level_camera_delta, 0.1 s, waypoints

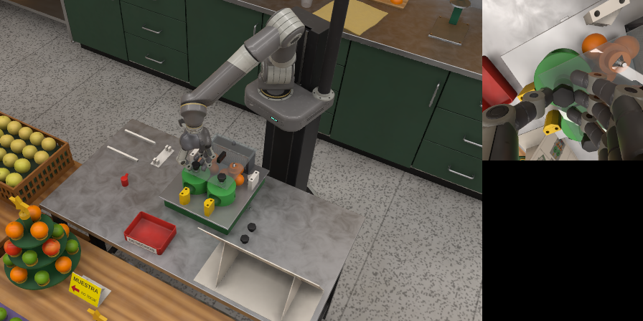R -119 1371 1305, 0 100 -1, 85 1 53, 26, tips 0 -24 176, 30 19 177, 0 25 178, -30 18 177. Base. Camera 1572, 3 72 70, 100 -4 0

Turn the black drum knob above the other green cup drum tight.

R500500502500502500486t500506498i500500500m500494498r500501500 B500500500
